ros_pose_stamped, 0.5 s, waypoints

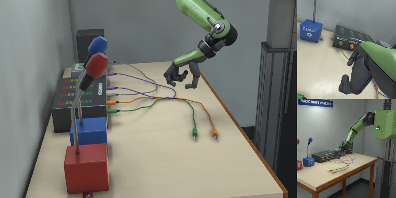R 215 -472 912, 20 -18 -97, -20 -97 13, 16, tips 17 25 106, 17 69 108, 6 43 74, -10 40 66. Base. Camera 1391 -516 1361, -92 -5 -38, -4 100 -3
pose: {position: {x: 0.2146, y: -0.4723, z: 0.9124}, orientation: {x: 0.987, y: -0.095, z: 0.106, w: 0.078}}
gripper: {position: 0.0158}
thumb: {thumb_x: 0.0171, thumb_y: 0.0254, thumb_z: 0.1064}
index: {index_x: 0.0171, index_y: 0.0689, index_z: 0.1078}
middle: {middle_x: 0.0062, middle_y: 0.0434, middle_z: 0.0744}
ring: {ring_x: -0.0099, ring_y: 0.0403, ring_z: 0.0662}
base: {forward: 0.0000, left: 0.0000, turn_left: 0.000}

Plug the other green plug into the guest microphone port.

pose: {position: {x: 0.2135, y: -0.4721, z: 0.9130}, orientation: {x: 0.987, y: -0.095, z: 0.107, w: 0.079}}
gripper: {position: 0.0159}
thumb: {thumb_x: 0.0169, thumb_y: 0.0248, thumb_z: 0.1070}
index: {index_x: 0.0170, index_y: 0.0692, index_z: 0.1074}
middle: {middle_x: 0.0062, middle_y: 0.0440, middle_z: 0.0743}
ring: {ring_x: -0.0099, ring_y: 0.0403, ring_z: 0.0655}
base: {forward: -0.0001, left: 0.0000, turn_left: 0.172}
